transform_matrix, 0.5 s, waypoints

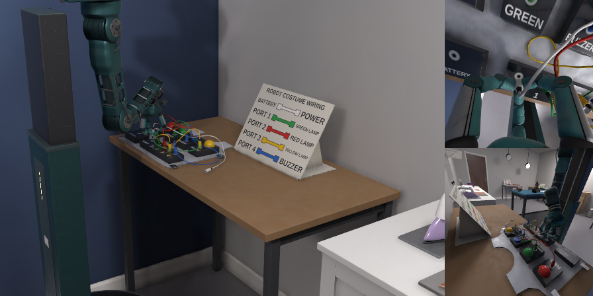R 362 244 56, 5 1 -100, -14 -99 -2, 6, tips 0 -13 137, 12 7 138, -6 3 132. Base. Camera -655 -1921 825, 50 80 -33, 85 -53 0
matrix: 0.989 -0.138 0.049 0.362 -0.138 -0.990 0.013 0.244 0.047 -0.020 -0.999 0.056; gripper: 0.006; thumb: 0.000 -0.013 0.137; index: 0.012 0.007 0.138; middle: -0.006 0.003 0.132
base: 0.000 0.000 0.000

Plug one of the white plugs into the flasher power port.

matrix: 0.980 -0.134 0.148 0.361 -0.143 -0.988 0.055 0.244 0.139 -0.075 -0.987 0.042; gripper: 0.000; thumb: 0.000 -0.007 0.133; index: 0.002 0.001 0.131; middle: -0.005 0.003 0.132
